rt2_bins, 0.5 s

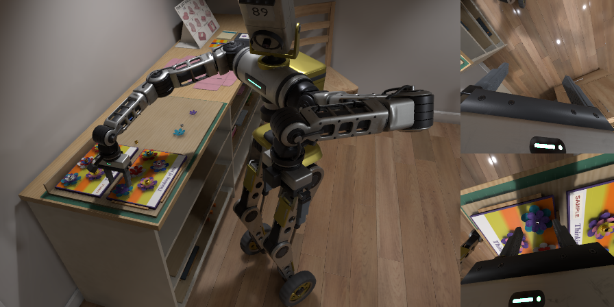R 590 -171 75, 0 0 -100, 67 -74 1, 61. L 323 429 349, 0 0 -100, 0 100 0, 110. Base. Camera 690 855 949, -37 -68 -63, -86 51 -4

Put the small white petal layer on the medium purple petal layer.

0 128 128 145 128 128 128 113 128 128 128 128 128 128 0 128 128 128
